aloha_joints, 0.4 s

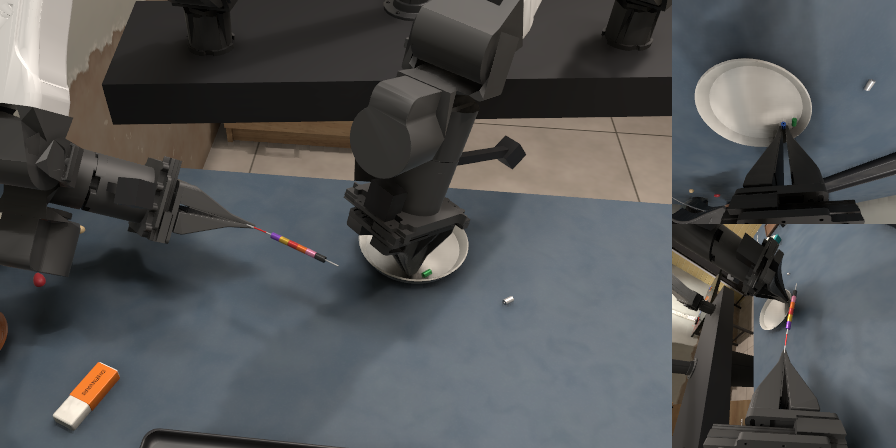R joints -14 49 88 78 37 103, 443 -229 71, -15 86 -49, 64 -30 -71, 0. L joints 42 59 52 51 87 -10, 453 -55 17, 19 -25 -95, 79 62 0, 5. Camera 913 -154 525, -72 3 -70, 3 100 1
[0.731, 1.032, 0.907, 0.891, 1.515, -0.167, 0.07, -0.243, 0.860, 1.536, 1.369, 0.652, 1.791, 0.00]

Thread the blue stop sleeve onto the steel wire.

[0.731, 1.032, 0.907, 0.891, 1.515, -0.167, 0.00, -0.243, 0.860, 1.536, 1.369, 0.652, 1.791, 0.00]
